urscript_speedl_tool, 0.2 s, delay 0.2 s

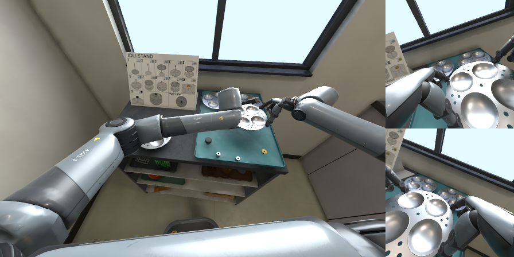R 355 447 454, -30 95 2, 12 2 99, 62, tips 14 -6 123, 29 101 125, 6 44 70, -13 40 62. L 190 451 459, 31 95 1, 9 -2 -100, 69, tips 14 12 121, 29 -103 125, 6 -44 69, -13 -41 62. Base. Head -5 50. Camera 545, 0 77 64, 100 0 0

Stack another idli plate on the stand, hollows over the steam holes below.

speedl(in_tool([0.193, -0.032, -0.004, 0.04, 0.00, -0.13]), a=5) # right
rq_move(130) # right
set_thumb([0.000, 0.000, 0.000]) # right
set_index([0.000, 0.000, 0.000]) # right
set_middle([0.000, 0.000, 0.000]) # right
set_ring([0.000, 0.000, 0.000]) # right
speedl(in_tool([-0.158, 0.021, -0.116, 0.06, 0.00, -0.14]), a=5) # left
rq_move(112) # left
set_thumb([0.000, 0.000, 0.000]) # left
set_index([0.000, 0.000, 0.000]) # left
set_middle([0.000, 0.000, 0.000]) # left
set_ring([0.000, 0.000, 0.000]) # left
set_base([0.000, 0.000, 0.00])
set_head([0.00, 0.00])
